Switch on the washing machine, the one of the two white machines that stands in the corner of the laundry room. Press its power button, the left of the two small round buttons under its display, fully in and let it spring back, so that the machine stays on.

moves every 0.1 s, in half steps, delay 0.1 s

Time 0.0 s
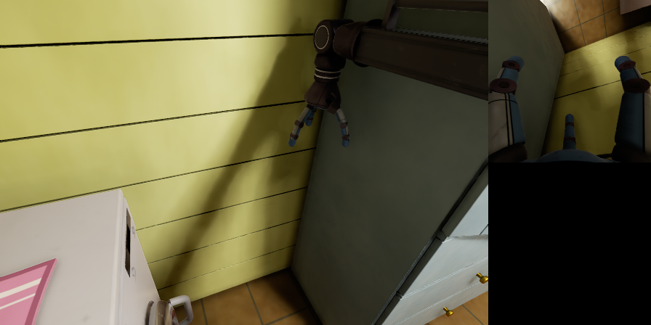C535 R551581402500600500413500550142t500418647i571541647m429541647e560519379

hold
Rt500508503i497498502m503498502
Rt500537510i482492507m517490507
Rt500569507i462482510m536479510
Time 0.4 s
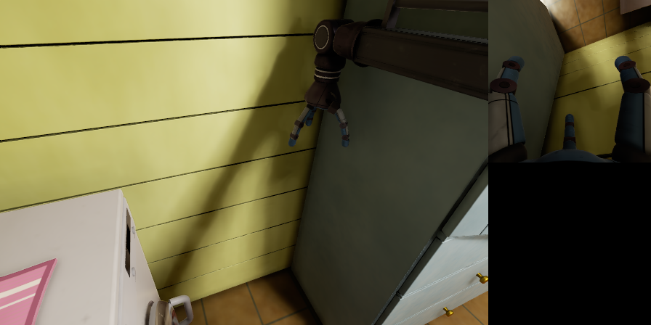C535 R551581402500600500413500550142t500420647i570541647m430541647e560519379

Rt500590489i452476507m546473507
Rt500576476i457478502m541475502
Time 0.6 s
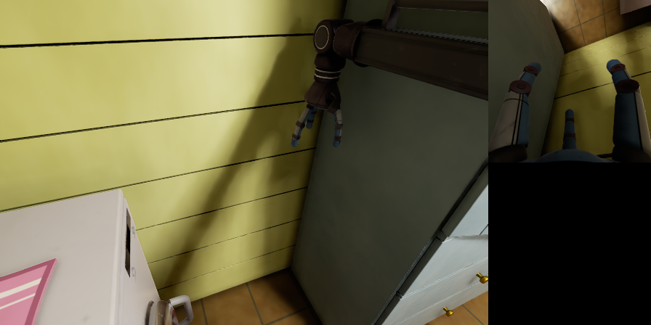C535 R551581402500600500413500550100t500455657i555534653m444532653e560519379

Rt500544478i474487499m525485499
Ri492496499m507496499
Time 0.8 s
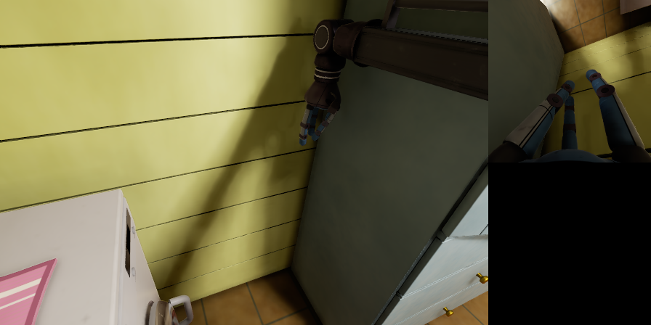C535 R551581402500600500413500550035t500513645i525519657m473515657e560519379

Rt500505496i498499499m501499499
Rt500496503i493494491m504498492
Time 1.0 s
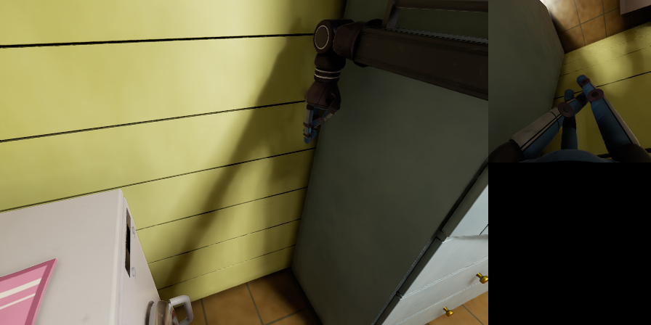C535 R551581402500600500413500550030t500529634i515514656m482509656e560519379

Rt500481510i496494475m507497475
Rt500473513i503497458m502500459
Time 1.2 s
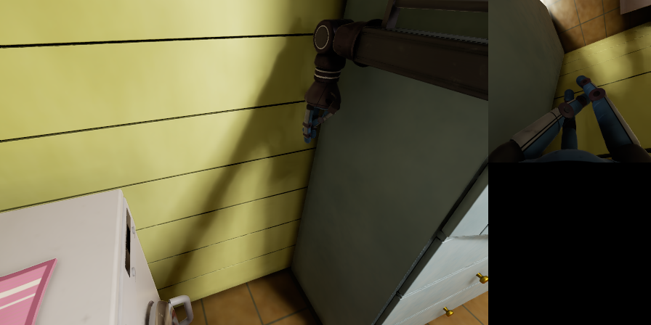C535 R551581402500600500413500550027t500529634i513512654m484509654e560519379

Rt500478509i506501465m496503465
Rt500485508i504504478m495505476
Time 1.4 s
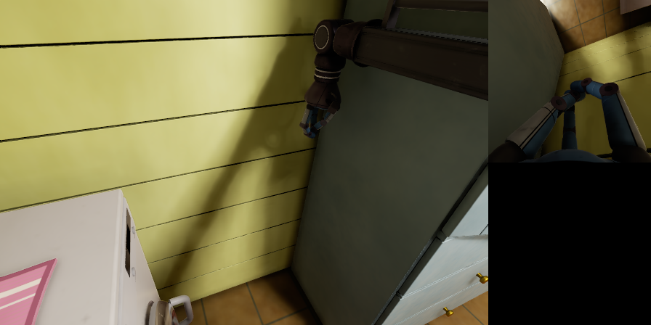C535 R551581402500600500413500550014t500520638i512505634m488505633e560519379

Rt500491504i502503490m497503492
Rt500495501i503502495m498502497
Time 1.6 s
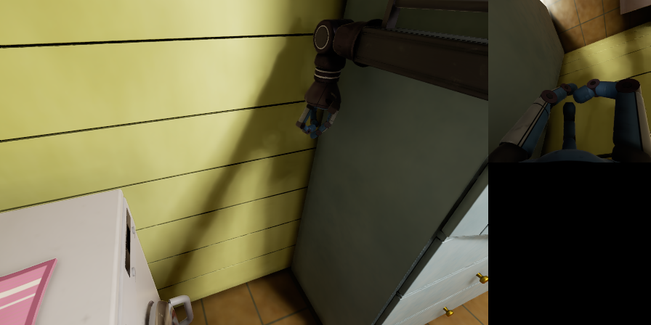C535 R551581402500600500413500550008t500505646i514508613m486508613e560519379

Rt500496501i502501497m499501497
R487500487498496504500
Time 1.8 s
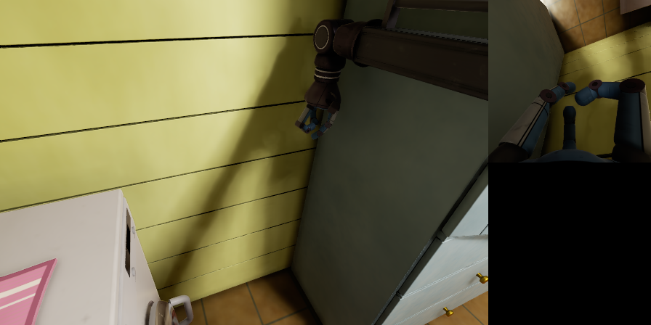C535 R551581402500600500413500550009t500502646i515509609m484509611e560519379

R466498468496490514500
R437496443493482524500
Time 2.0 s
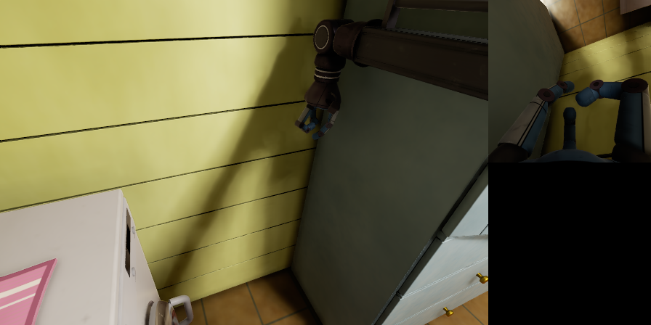C535 R550581402500600500413500550009t500500647i516509608m484510608e560519379

R418494422491478530500
R402490409492474535500
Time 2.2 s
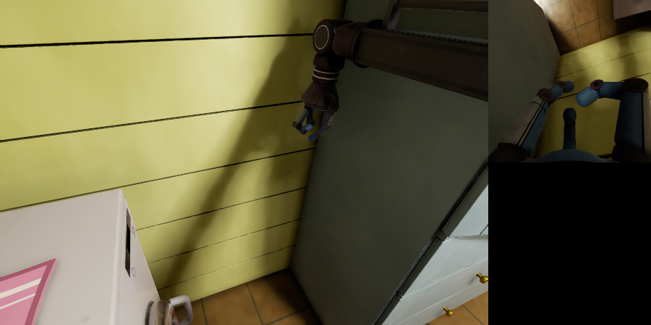C535 R546581398494600498411496546009t500500647i516509608m484510608e559519376

R397486403492472538500
R394482403494470536500
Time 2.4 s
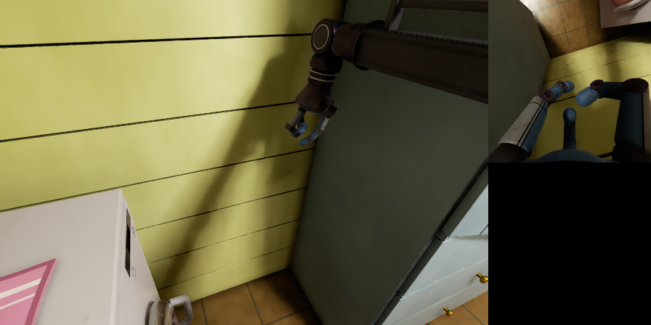C535 R538580391485599495409489540009t500500647i516509608m484510608e557519371

R397478403495472538500
R394476403496472537500
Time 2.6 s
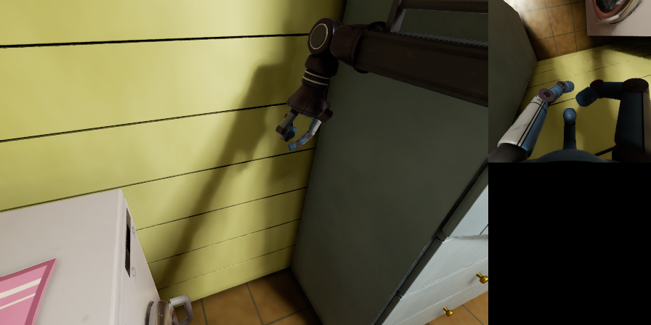C535 R529579383476597492408480532009t500500647i516509608m484510608e555519365

R396474402498474535500
R394472403499472534500
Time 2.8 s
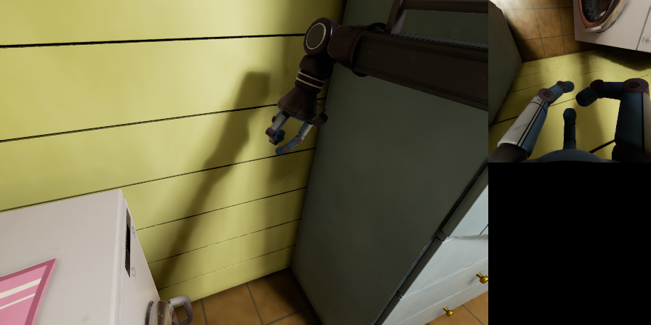C535 R520577375467594488408470525009t500500647i516509608m484510608e552519360

R394472403503474532500
R394472403505474532500
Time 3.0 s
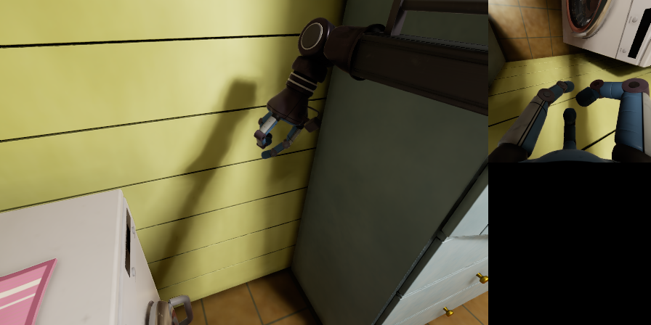C535 R511575366459590486409462518009t500500647i516509608m484510608e549519354

R394470403505476532500
R394470403506476529500
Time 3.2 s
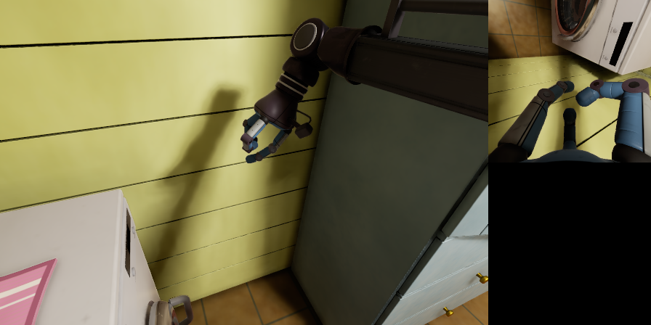C535 R502572359452586483412454511009t500500647i516509608m484510608e545519348

R394472403507476528500
R394474403510476525500
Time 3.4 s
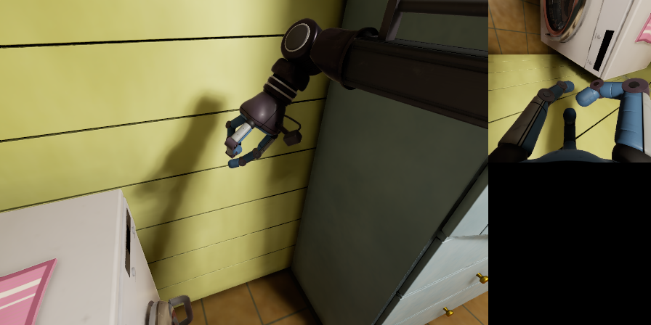C535 R493570350446582481416446504009t500500647i516509608m484510608e540519341

R394476403512476524500
R394478403513478523500
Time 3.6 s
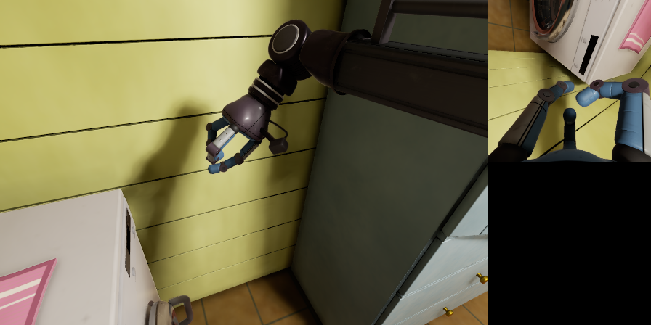C535 R484568343442579480420440497009t500500647i516509608m484510608e535519335

R393480401512478521500
R404484411511480517500
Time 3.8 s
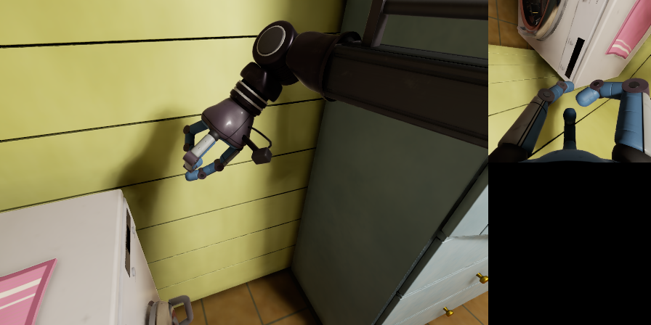C535 R475566335438576478424435489009t500500647i516509608m484510608e529519329

R417488424510482512500
R443494449509488508500
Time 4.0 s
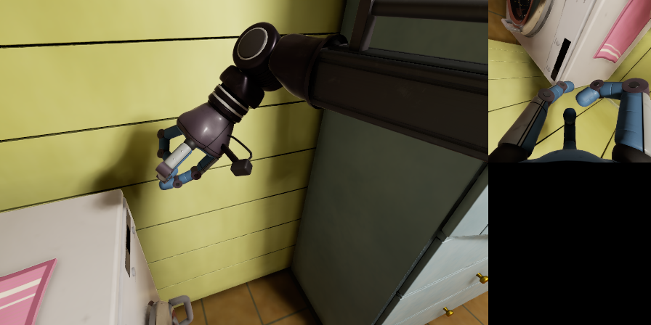C535 R466564327436573477429432482009t500500647i516509608m484510608e523519323

hold
hold
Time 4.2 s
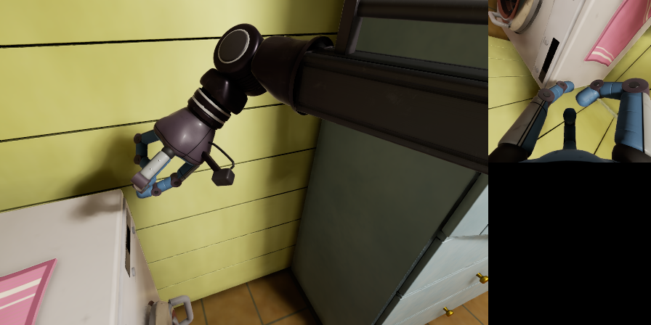C535 R460564321435572477431431477009t500500647i516509608m484510608e518519319

hold
hold
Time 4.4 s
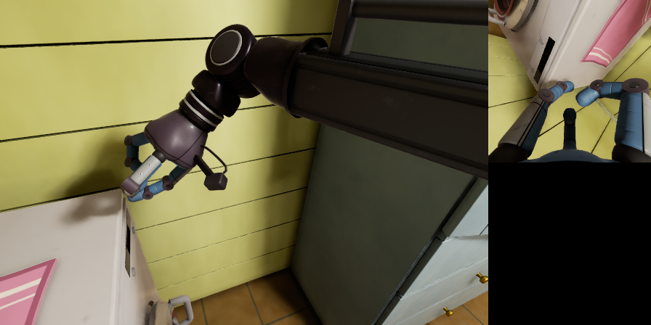C535 R459564320435572477432431476009t500500647i516509608m484510608e517519317

R500502500
R500512500e500512500
R500524500e500526500
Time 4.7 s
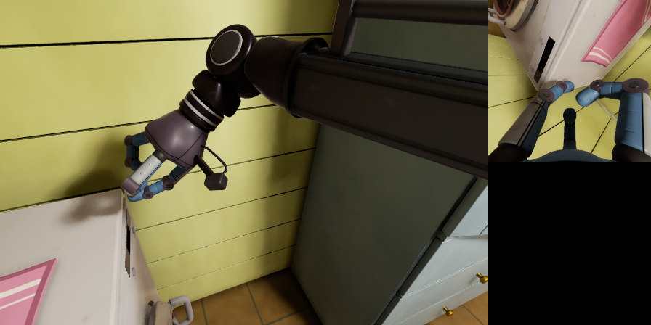C535 R459564320435572477432431476009t500500647i516509608m484510608e517519317

R500540500e500540500
R502554499e499550498
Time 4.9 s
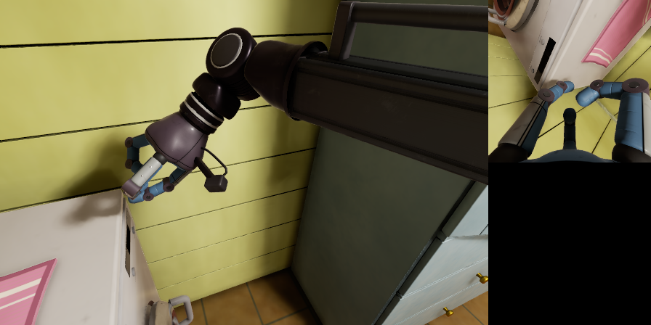C535 R459565320435572477432431476009t500500647i516509608m484510608e517521317

R502568499e496556498
R500572500e493560498
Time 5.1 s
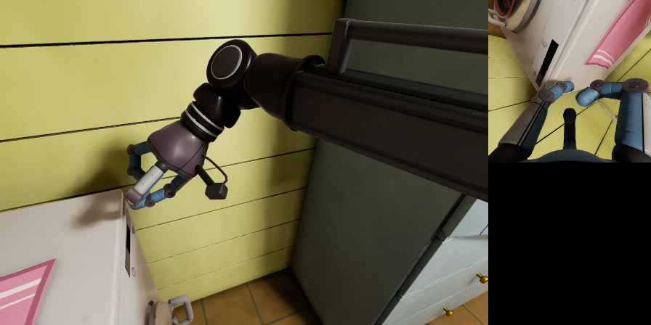C535 R459569320435572477432431476009t500500647i516509608m484510608e517525317

R500570500e496560498
R500568500e497558500
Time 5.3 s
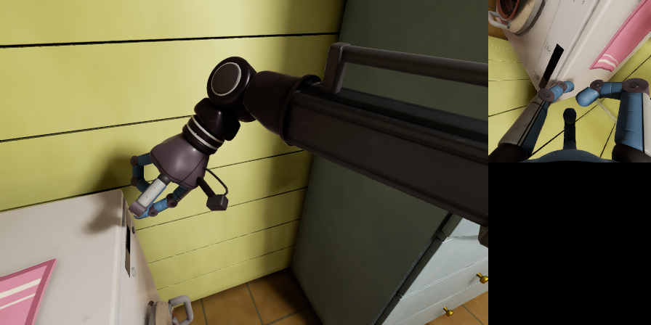C535 R459575320435573477431432476009t500500647i516509608m484510608e517530317

R500564500e500558500
R500566500e499558498
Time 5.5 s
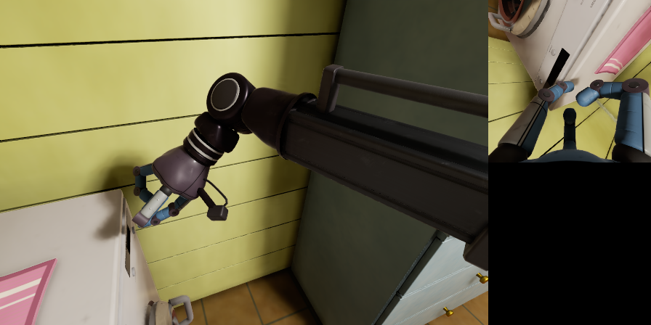C535 R459580320436573477431432475009t500500647i516509608m484510608e517535317

R500566500e500558500
R500566500e500558500
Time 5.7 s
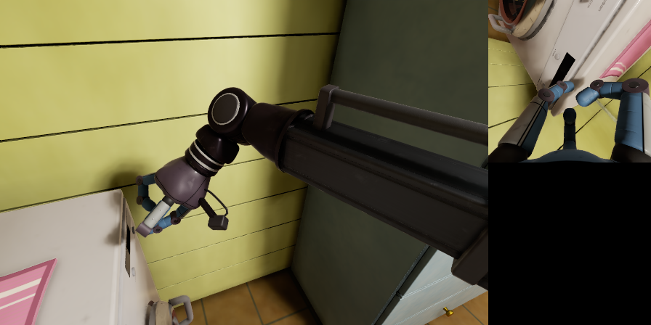C535 R459585320436573477431432475009t500500647i516509608m484510608e517540317

R500566500e499558498
R500566500e500558500
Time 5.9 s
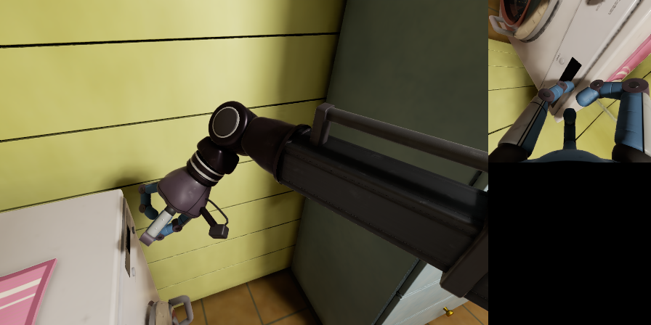C535 R459590320436573477431432475009t500500647i516509608m484510608e517545317

R500566500e500558500
R500564500e500558500
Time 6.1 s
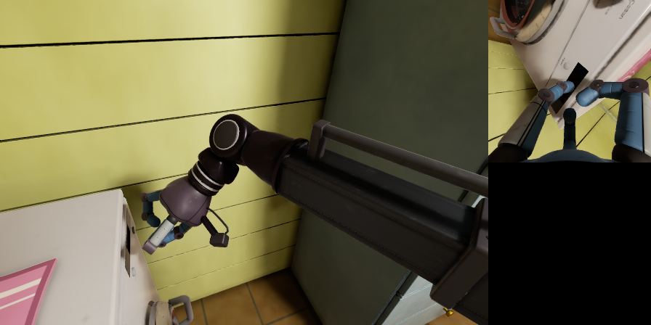C535 R459595320436573477431432475009t500500647i516509608m484510608e517550317

R500562500e502558499
R500556500e506558501
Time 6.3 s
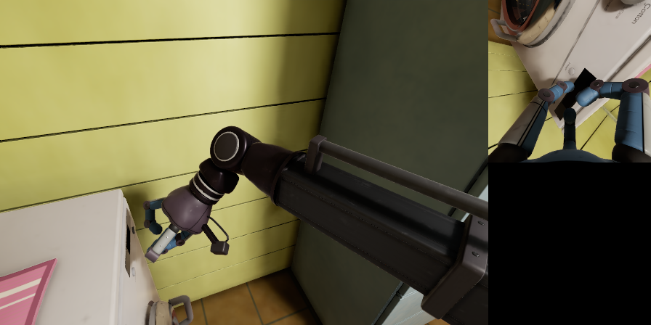C535 R459600320436573477431432475009t500500647i516509608m484510608e517555317

R503544500e506550501
R503528500e506532501
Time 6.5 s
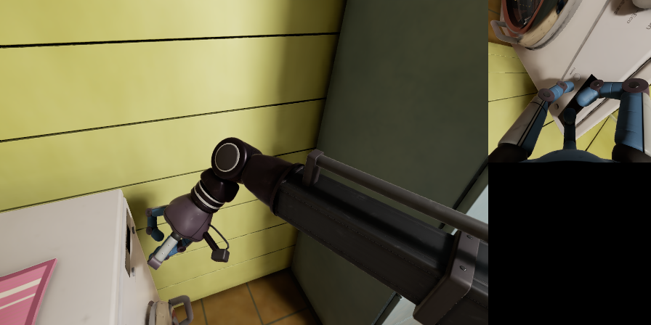C535 R459605320435573477431431476009t500500647i516509608m484510608e517560317

hold
R500502500
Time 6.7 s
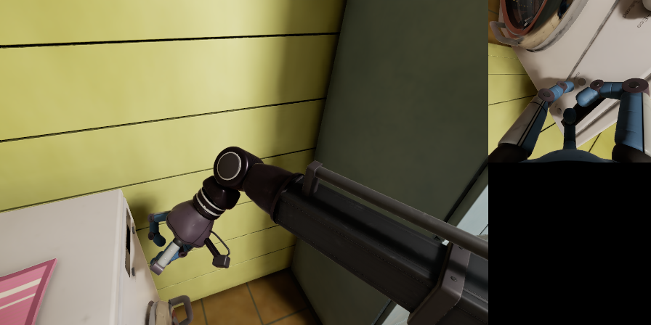C535 R459608320435572477432431476009t500500647i516509608m484510608e517563317

hold
hold
R486500493
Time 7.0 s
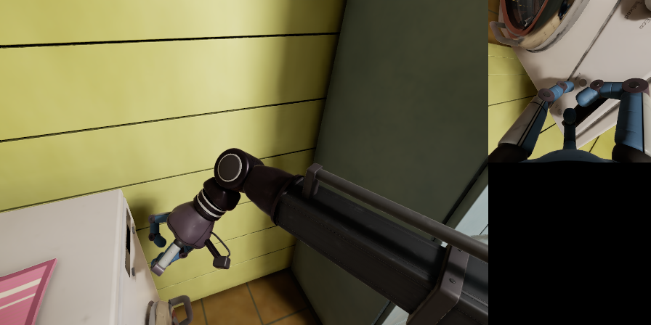C535 R459608320434572477432430476009t500500647i516509608m484510608e517564317

R476500486
R468500483500498500500
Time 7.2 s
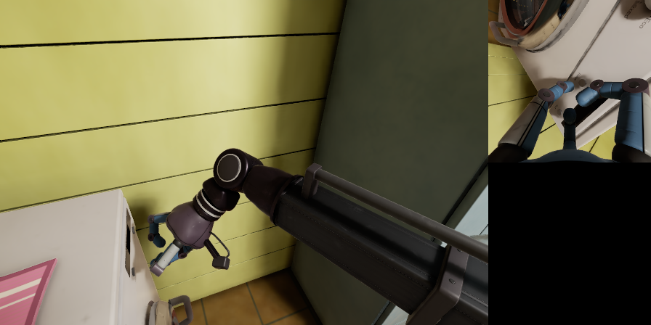C535 R458608320435572477432431476009t500500647i516509608m484510608e517564317

R470500483
R476498486
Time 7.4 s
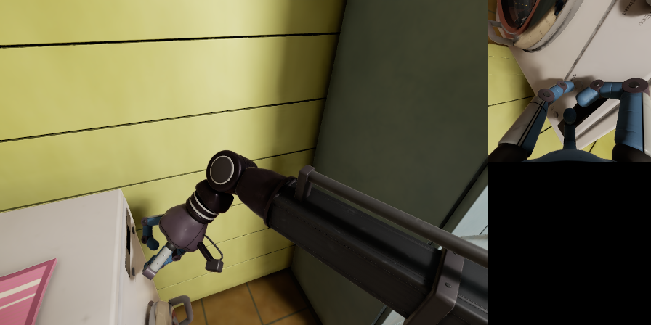C535 R455608318435572476432431476009t500500647i516509608m484510608e515564316

R480498491
R482498494
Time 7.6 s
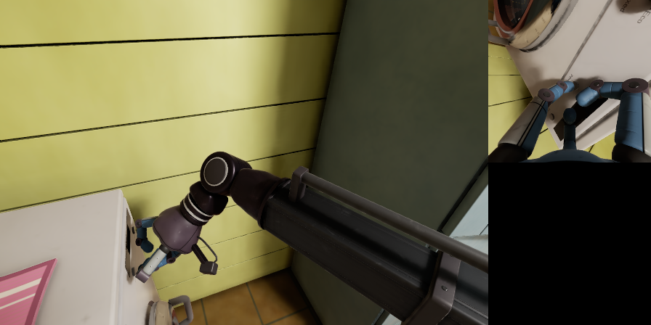C535 R453608317435572476432431475009t500500647i516509608m484510608e512564315

R482500494
hold
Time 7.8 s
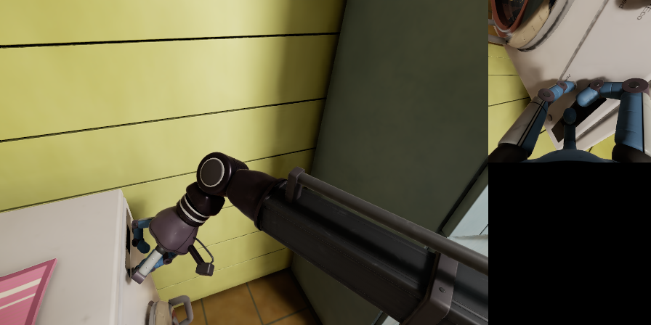C535 R452608317435572476433430475009t500500647i516509608m484510608e511564315

hold
hold
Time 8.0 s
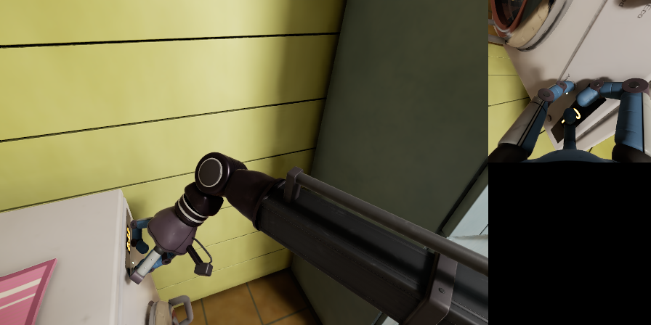C535 R452608317435572476432431475010t500499647i516509608m484510608e510564315

R515500506
R538500515
R575500529t500501499
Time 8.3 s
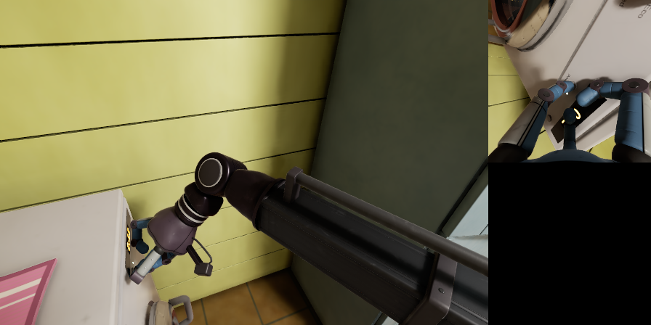C535 R452608317435572476432431475010t500500647i516509608m484510608e511564315

R600498537
R603498537
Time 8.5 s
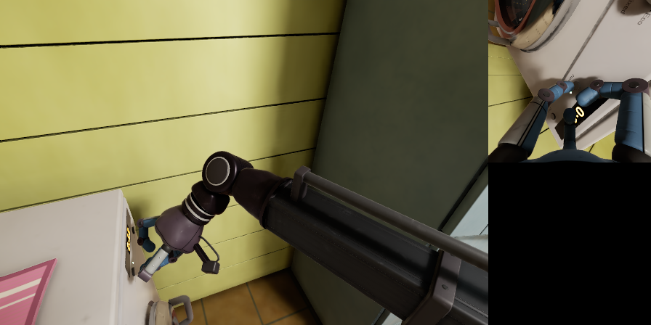C535 R456608318435572476432431475009t500500647i516509608m484510608e515564316

R588498531t500500501
R556500521
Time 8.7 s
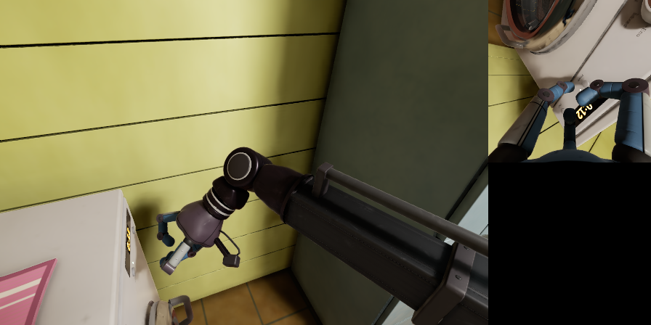C535 R465608321435572476433430475010t500501646i516509608m484510608e523564318

R529500510
hold
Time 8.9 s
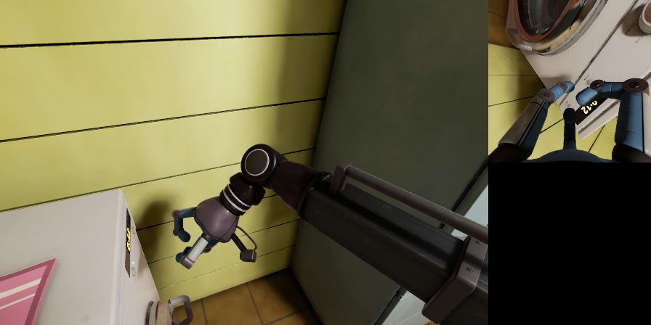C535 R471608323434572476433430475010t500500647i516509608m484510608e529564320

hold
R500500500
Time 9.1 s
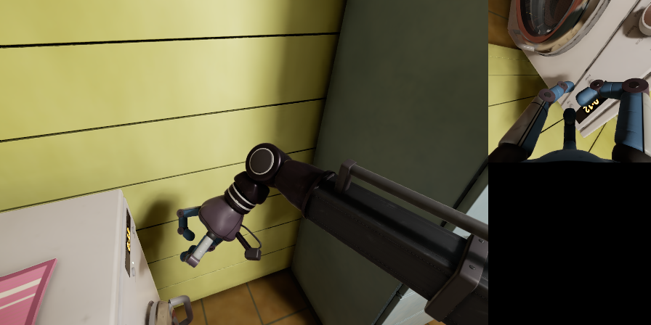C535 R472608324435572476433430475010t500500647i516509608m484510608e530564320

hold
hold
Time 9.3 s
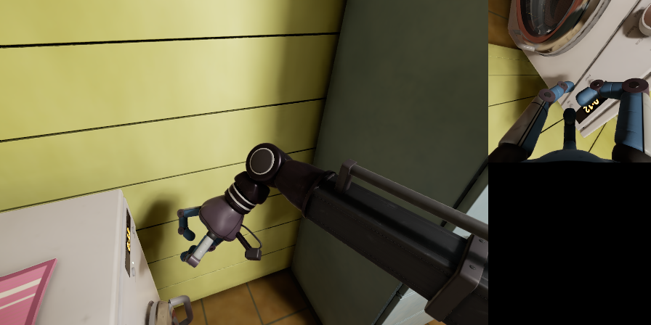C535 R473608324435572476433430475010t500500647i516509608m484510608e530564320

hold
hold
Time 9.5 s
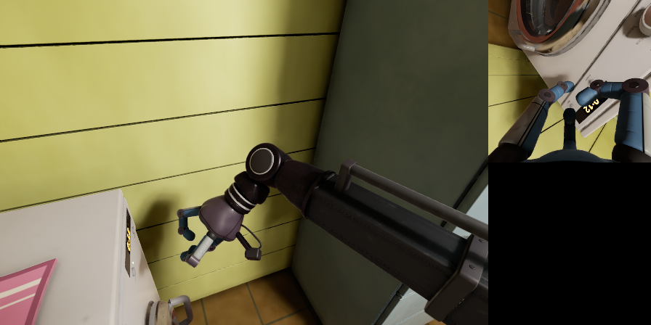C535 R473608324435572476432430475010t500500647i516509608m484510608e530564320

hold
R500500500
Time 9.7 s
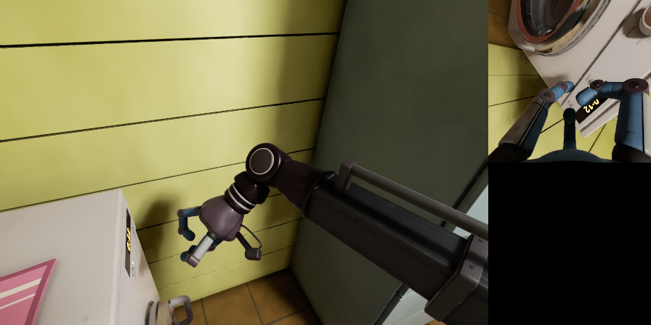C535 R472608324435572476432430475010t500500647i516509608m484510608e530564320

hold
hold
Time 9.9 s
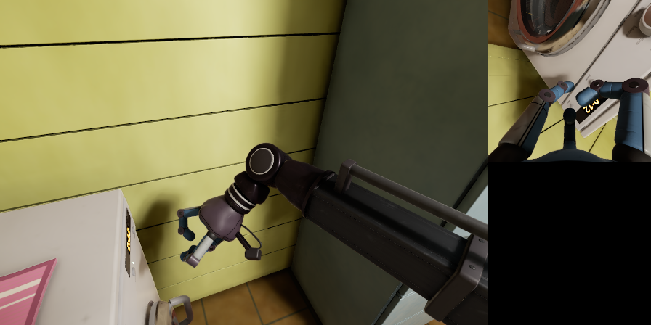C535 R472608324435572476432430475010t500500647i516509608m484510608e530564320

done
